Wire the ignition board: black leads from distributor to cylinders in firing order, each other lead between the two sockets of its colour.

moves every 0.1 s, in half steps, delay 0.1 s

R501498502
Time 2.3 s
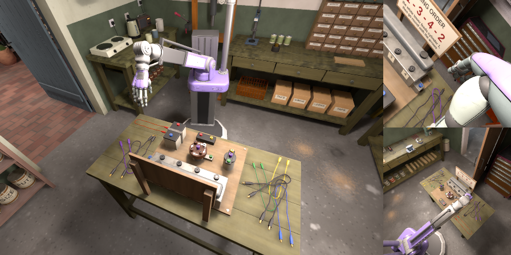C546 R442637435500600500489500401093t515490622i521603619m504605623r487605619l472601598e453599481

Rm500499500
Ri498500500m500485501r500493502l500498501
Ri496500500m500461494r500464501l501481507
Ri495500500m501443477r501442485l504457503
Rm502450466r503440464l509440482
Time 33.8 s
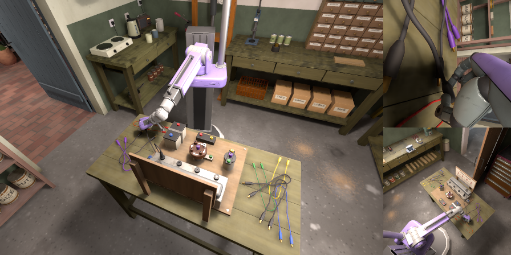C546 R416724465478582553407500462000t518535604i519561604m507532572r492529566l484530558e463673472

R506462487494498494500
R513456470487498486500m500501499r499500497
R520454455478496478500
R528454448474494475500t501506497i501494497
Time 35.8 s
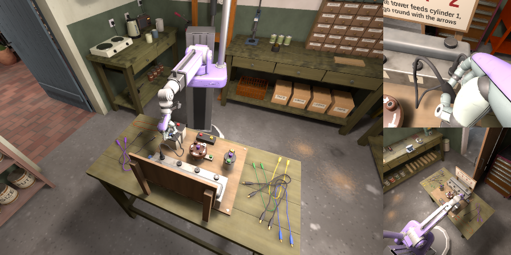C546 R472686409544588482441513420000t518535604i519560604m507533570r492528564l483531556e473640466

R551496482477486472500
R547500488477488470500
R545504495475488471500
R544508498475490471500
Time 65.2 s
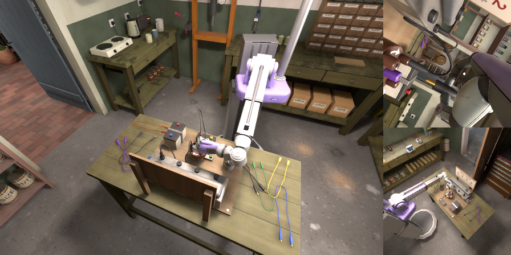C546 R508680399473523594404498473000t520535604i522560605m507532570r492529564l483531556e558661384

Rt499500498i499493496
Rt498500498
Ri501494497
hold
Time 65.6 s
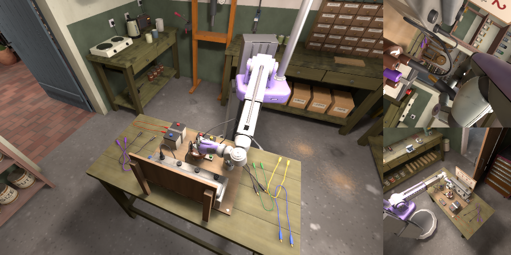C546 R508680399473523593404498473000t521533603i519560604m507532569r492529564l483531556e558661384

hold
hold
hold
hold
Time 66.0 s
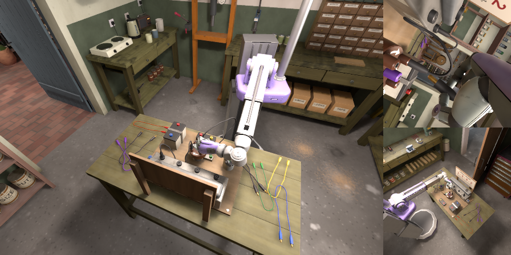C546 R508680399473523593404498473000t521533603i519560604m507532569r492529564l483531556e558661384

Rt497502499
hold
R499504503503500497500
R499516503507504489500
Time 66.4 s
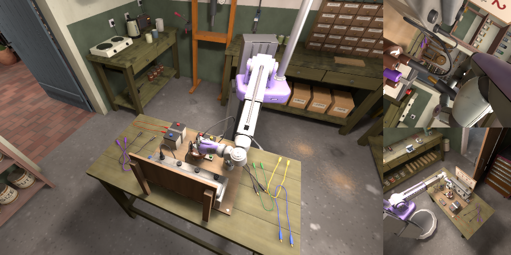C546 R508680399473523593404498473000t520533604i519560604m507532569r492529564l483531556e558661384

R499528503509508484500
R498536501514508480500
R499538503514508480500
R499536503509506484500
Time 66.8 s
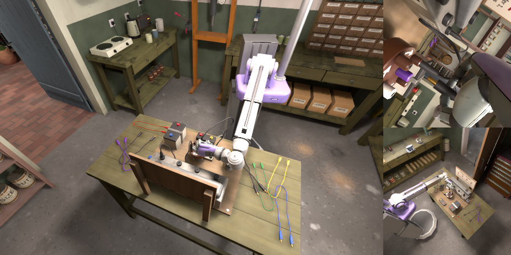C546 R508686399479518596403511477000t519533604i519560604m507532569r492529564l483531556e555665381

R499526503505504490500i501494496
hold
hold
R501498502t498501498i501494497
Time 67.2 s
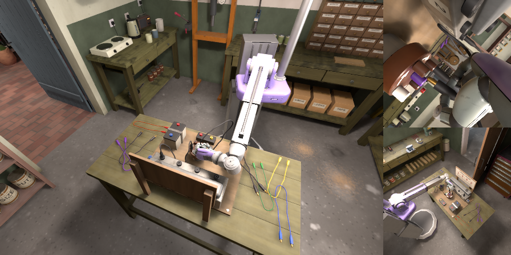C546 R508691399484515598404519481000t519533604i519559604m507532569r492529564l483531556e552670379

hold
hold
hold
hold
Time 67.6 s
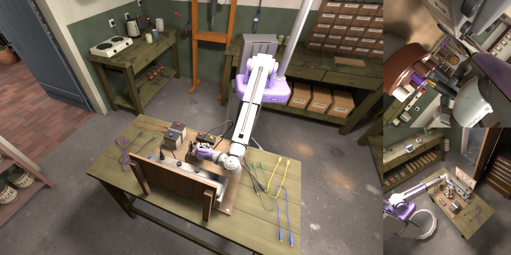C546 R508691399484515598404519481000t518532603i519559604m507532569r492529564l483531556e552670379

hold
hold
hold
hold
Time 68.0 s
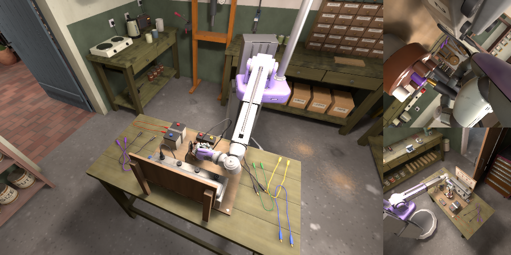C546 R508691399484515598404519481000t518532603i519559604m507532569r492529564l483531556e552670379

R501500502496496508500
R501500502493492515500
R501498502491490518500
R501498502491488518500
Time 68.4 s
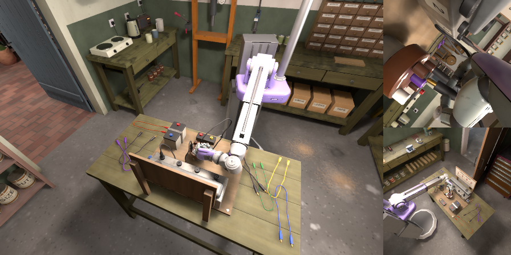C546 R508691399480516597403513478000t518532603i519559604m507532569r492529564l483531556e554671380

hold
R501500502497498503500
hold
hold
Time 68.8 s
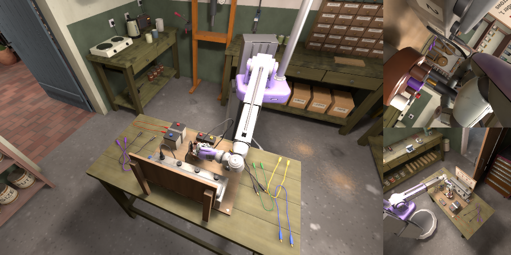C546 R508692399474519595404504472000t518532603i519559604m507532569r492529564l483531556e557672383

R499502503
R499508503
R501510502
R501510502
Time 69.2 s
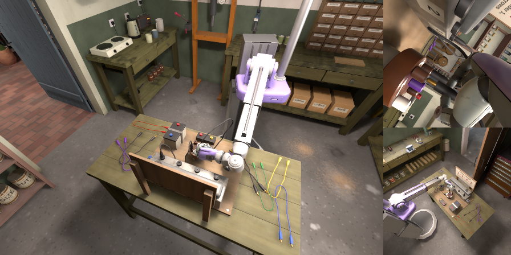C546 R508693399474519595404504472000t518532603i519559604m507532569r492529564l483531556e557673383

hold
hold
Rt499503498i502493496
Rt499505497i502492495
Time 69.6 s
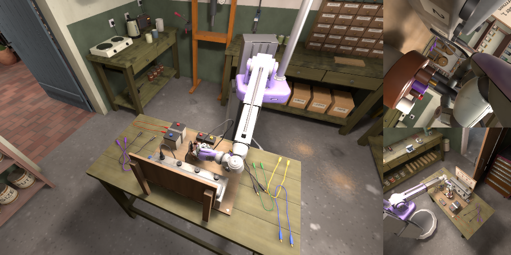C546 R508694399474519595404504472000t518532603i519559604m507532569r492529564l483531556e557674383

Rt499506497i502491495
Rt499506496i501489493
Rt499507495i501488492
Ri503487492
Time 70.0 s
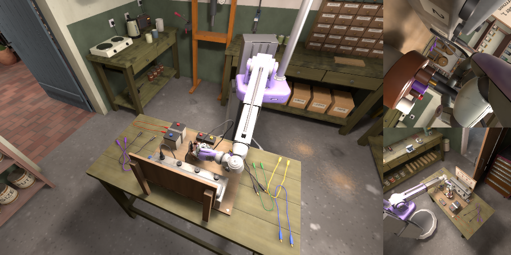C546 R508694399474519595404504472000t518534603i519559604m507532569r492529564l483531556e557674383

Rt499503497i500491495
Rt499504496
Rt500505496i502488492
Rt500501498i502491495
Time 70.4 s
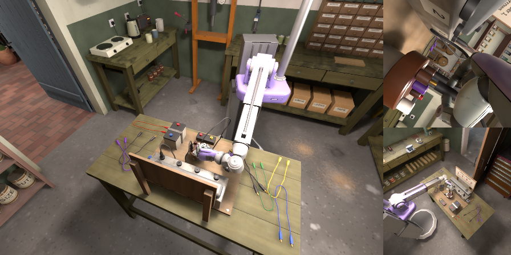C546 R508694399474519595404504472000t517535603i519560604m507532569r492529564l483531556e557674383

Rt499499499i501493496
Ri501493496
hold
Rt499502498
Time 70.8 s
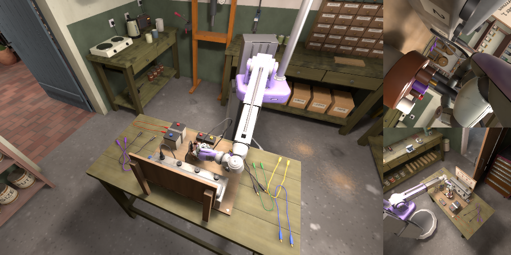C546 R508694399474519595404504472000t517532604i519559604m507532569r492529564l483531556e557674383

hold
hold
hold
R499502503t499503498
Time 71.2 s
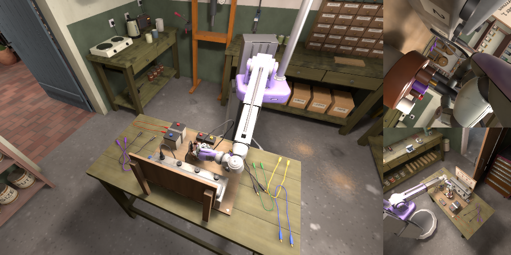C546 R508694399474519595404504472000t517532603i519559604m507532569r492529564l483531556e557674383

R499506503t499504498i501493496
R501508502t500505497i502492495
R501510502t500506496i502490494m500500501l501500501
R501512502t500507496i502488493
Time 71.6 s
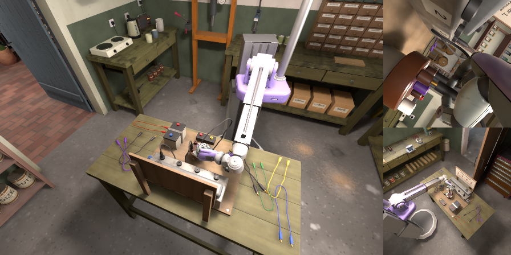C546 R508695399474519595404504472000t517534604i519560604m507532569r492529564l483531556e557675383

R501512502t501508495i503486492
R501514502t501509494i503485490
R499516503t502511493i504483489
R499518503
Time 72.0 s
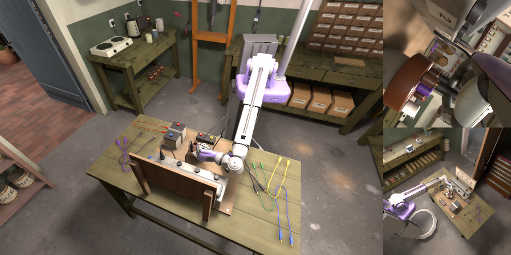C546 R508697399474519595404504472000t516535603i519560604m507532570r492529564l483531556e557676383

R501516502
Rt503512493i503484490
hold
hold
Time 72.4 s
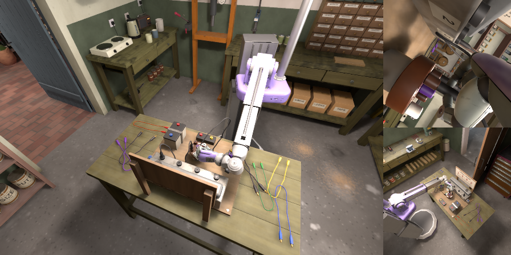C546 R508698399474520594404503472000t515535603i519560604m507532570r492529564l483531556e557677383

R499514503
hold
hold
R499504503
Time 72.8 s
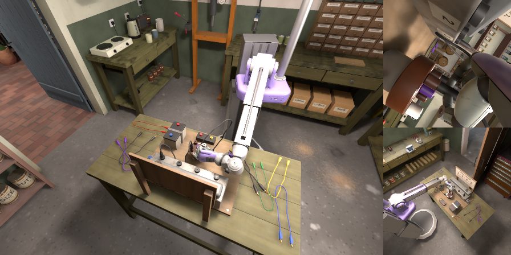C546 R508698399474520594404503472000t515535603i519560604m507532570r492529564l483531556e557677383

R499494503t503509495i502487492r500500499
Rt500503498i500496497
Rt498500500i500501500r499500500l499500500
R499498503500500500500t498499499r499500500l499500500
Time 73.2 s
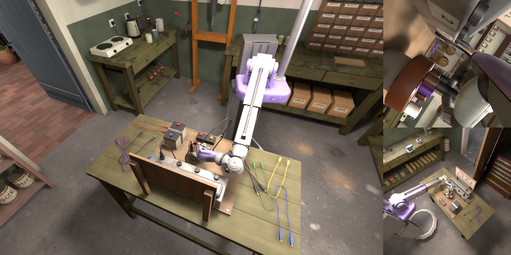C546 R508697399474519595404504472000t516535604i519561604m507532570r492529564l483531556e557676383

Rt499499500i501500500r500500499l501500500
Rt499499500r501500500l501500500
Rt499497501i500502500
Rt500493500i499507501m500501505r500500503l500500502
Rt500492500i498507501m500502510l500500508
R501498502t502496499i499504500m500502511r499501509l500501510
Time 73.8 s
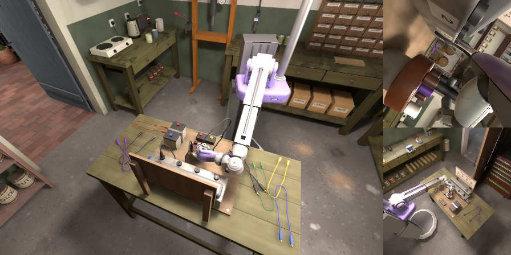C546 R508697400474519595404504472003t515530604i519565605m507532571r492529565l482531556e557676383

R502496499t502500500i499501500m499503510r499501506l501500508
R504484488t501498500i499503500m499502507r500501504l500501506
R508470476500498500500t500494502i499506500m500501503r500501503l500500504
R515448471503492501500m500501502r500501503l500501504
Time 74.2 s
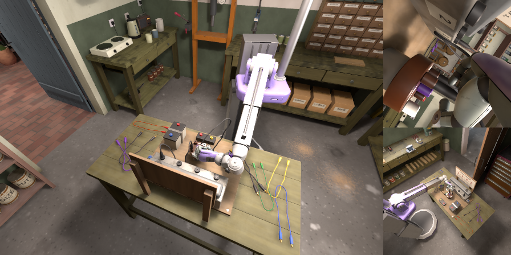C546 R508696398474519595404504472012t517526604i518570605m506535584r492530573l482531566e557675382

R520430474504484501500r500501503
R524418485504476501500t500499500
R527412497506470500500l500501502
R530408506506468500500m500500501
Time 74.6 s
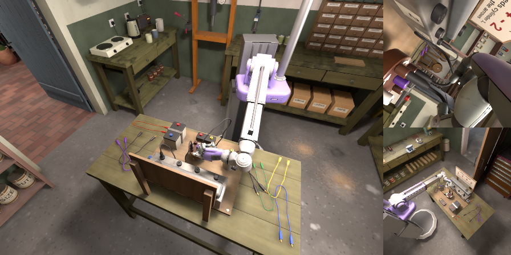C546 R512682393463517591408505462020t517520606i517575605m506536586r492531577l482532570e564664381

R526408514508468499500
R523408524508468499500
R518414534511468500500l501500500
R515420543510468503500
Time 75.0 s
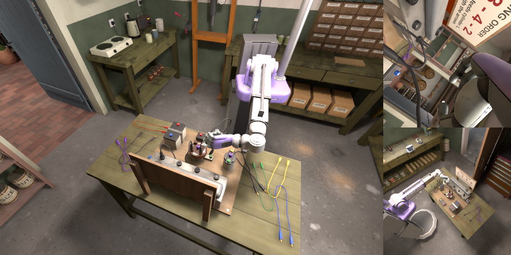C546 R517662395442513581420508441020t517520605i517575605m506536587r492531578l481532571e575648395

R514426546508472504500
R511442538505478502500
R507462527503484501500
R503480516503490501500
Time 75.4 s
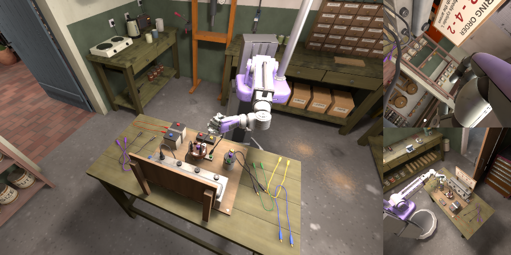C546 R520646403426508567434511426020t517520605i517575605m506536587r492531578l482532570e581636414

hold
hold
hold
hold
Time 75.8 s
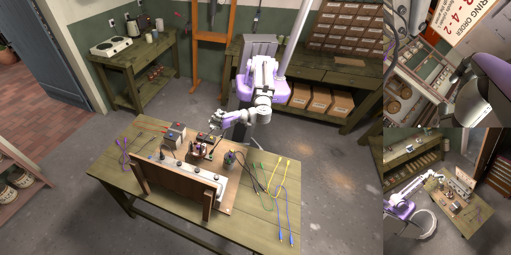C546 R520644404423507564437512423020t517520605i517575605m506536587r492531578l482532570e583635418

B495496500
B485489500
B474481500
B465474499
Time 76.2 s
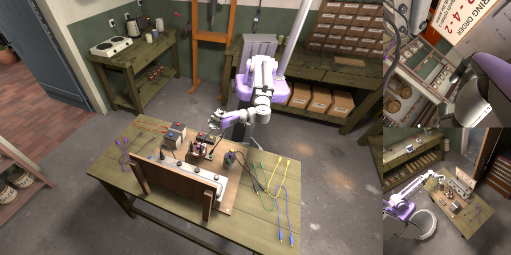C546 R519644406423506564437512423020t517520605i517575605m506536587r492531578l482532570e581635421

B458468499
B454465500
B451463500
B452465499
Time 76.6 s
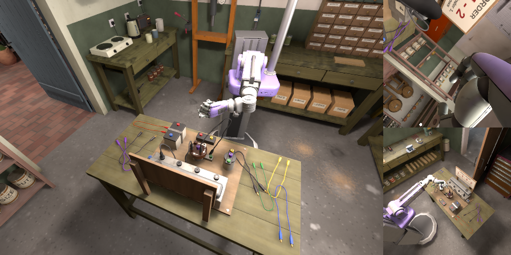C546 R507644426424507564437512423020t517520605i517575605m506536587r492531578l482532570e569635440

B455466499
B461470499
B469476500
B478484500
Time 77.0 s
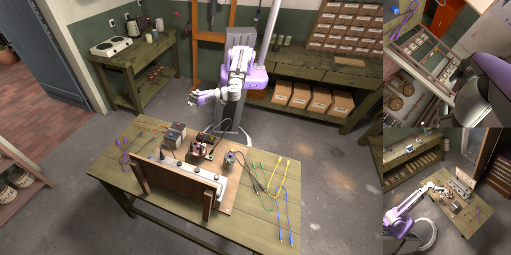C546 R494644448424507564437511424020t517520605i517575605m506536587r492531578l482532570e557635461

B489492500
hold
hold
hold
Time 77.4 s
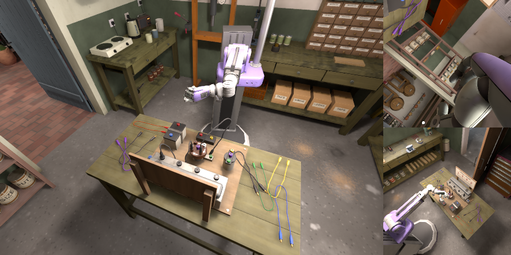C546 R491644455424507564437511423020t517520605i517575605m506536587r492531578l482532570e553635468

hold
R501502502i500499500
R509516497503496501500t500503499i500496500
R522534490505492502500t500505499i500495500
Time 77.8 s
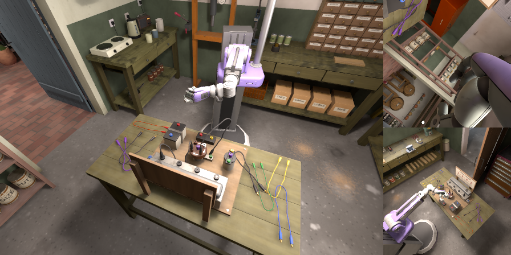C546 R491644454424507564437511424020t517520605i517575605m506536587r492531578l482532570e553635467

R534554482508486504500i500495500
R543572476509482507500t500501500i500499500
R546582473510478511500t500503499i501495498m500500498r500500499l501500499
R542588474513476512500t500499500i500499500m500501500r499500500l500500501
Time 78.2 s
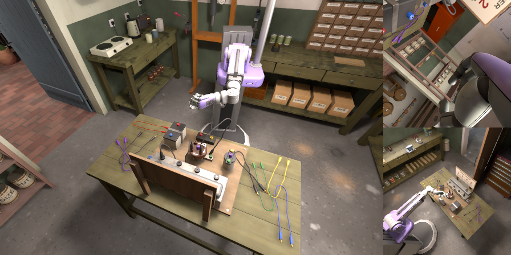C546 R498655450418500557444513418013t517525604i517570606m506536587r492531578l482532570e560646468

R537588474513474512500t500500499l500500501
R536586475511472513500t501501500m500500501
R539584473510470509500t500501500
R544580469510468505500
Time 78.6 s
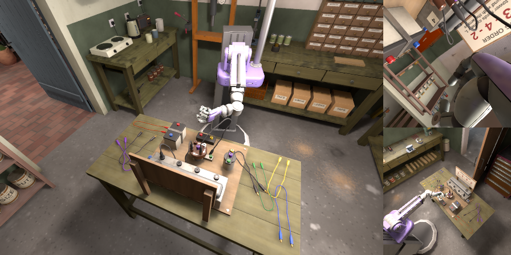C546 R507676443408485537461517409012t517526604i517569605m506536587r491531578l481532571e569670473

R549574465508466499500
R553570464509466495500
R557566463510468492500
R558560460509468490500
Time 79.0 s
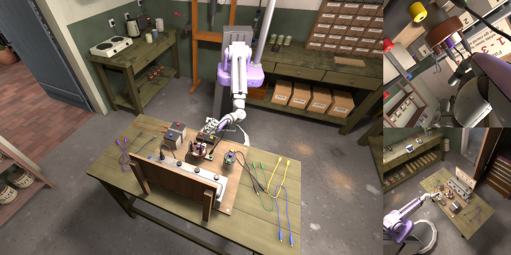C546 R517691435403483515482522404011t517526604i517569605m506536587r491531578l481532571e574679476

R555552459509468488500
R551546458508468487500
R541534460509468488500
R532524463509470488500
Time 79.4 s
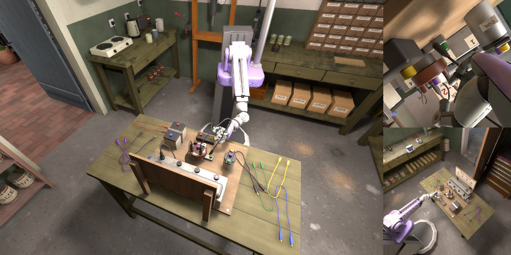C546 R530703425401489490506529405012t517526604i517569605m506536587r491531578l481532571e579685478

R521512469507476489500
R511504477506482492500
R502500489503488497500
hold
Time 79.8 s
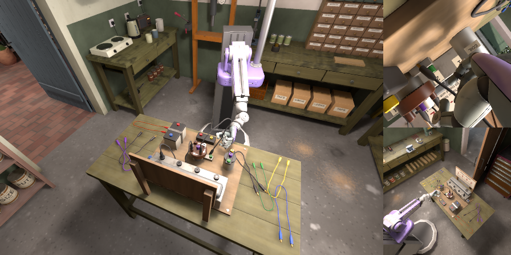C546 R535708417404497472525533409012t517526604i517569605m506536587r491531578l481532571e578685478

hold
hold
hold
R491506493498496494500
R484516485496492489500
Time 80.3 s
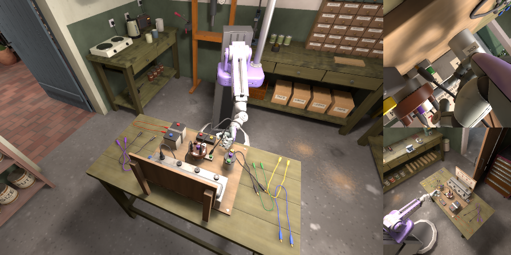C546 R535708417405498470528533410012t517526604i517569605m506536587r491531578l481532571e576685478

R480522480495488485500
R477522478494488483500
R477522478494486483500
R477522478494486483500
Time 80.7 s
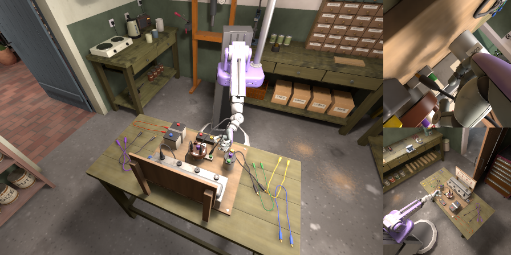C546 R532712412407506463537527411012t517526604i517569605m506536587r491531578l481532571e571687477

R474520480496486482500
R470514481496486482500t500502500i500498500
R468510482495490487500t500501500i500498499
R471506483497494491500t501505498i501494497m500499498r500500498l501500498
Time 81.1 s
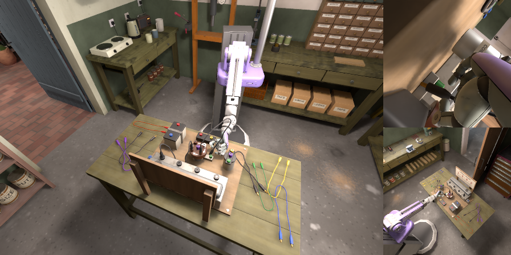C546 R526717407413516453549518415011t517526604i517568606m506536587r491531578l481532571e561689475

R483502489498496494500t500502500i500499500m500501500r501500500l501501500
Rt500503499i500497499m500500499r500500499l501500499
Rt500500501i500502501m500501501r500500501l501500501
hold
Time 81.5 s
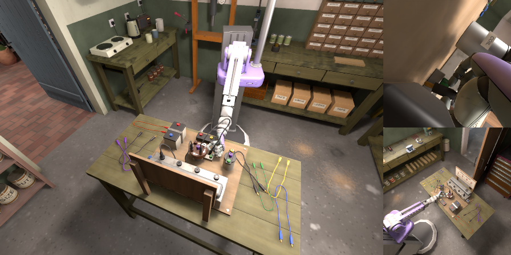C546 R522718404415519450552515416006t517530603i518565604m506536586r492531578l482532570e556689473

hold
hold
hold
Ri499501501
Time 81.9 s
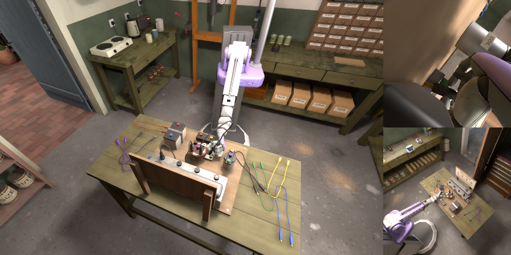C546 R523718405415519450552515416007t517529604i518566605m506537586r491531578l482532571e556689473

hold
hold
hold
hold
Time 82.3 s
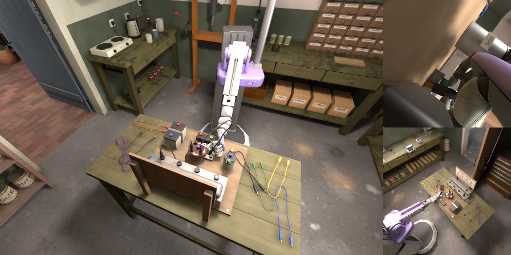C546 R523718405415519450553515416007t517529604i518566605m506537586r491531578l482532571e556689473

hold
R497500499t500502500i500499500
R496502499t500505500i500495500
hold
